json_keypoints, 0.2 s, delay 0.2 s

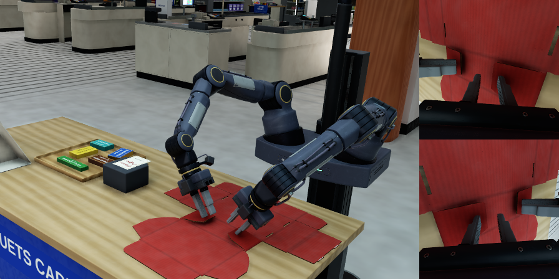R 647 -88 37, 5 57 -82, 8 81 58, 30. L 657 21 36, -6 -57 -82, 8 81 -58, 30. Base. Camera 1685 635 702, -77 -54 -32, -59 81 5
{"right": {"points": [640.2, -156.5, 134.9, 644.6, -107.8, 22.5, 648.5, -67.5, 51.1]}, "left": {"points": [664.2, 89.5, 134.5, 659.4, 40.8, 22.1, 655.5, 0.3, 50.8]}, "base": [0.0, 0.0, 0.000]}

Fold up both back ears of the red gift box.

{"right": {"points": [596.1, -171.7, 166.7, 600.0, -131.0, 49.3, 605.0, -77.8, 85.7]}, "left": {"points": [623.2, 112.1, 166.7, 619.6, 72.0, 49.1, 614.2, 18.5, 85.4]}, "base": [0.0, 0.1, 0.000]}
